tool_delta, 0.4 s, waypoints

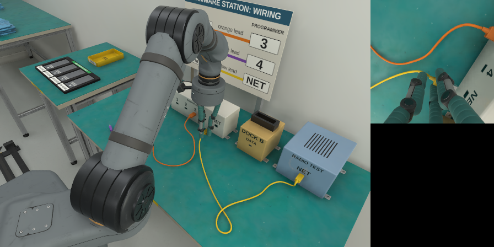R 65 555 625, -2 100 -3, -41 2 91, 18. Base. Camera 611, 0 64 77, 100 0 0

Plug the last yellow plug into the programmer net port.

R483505502500500501482
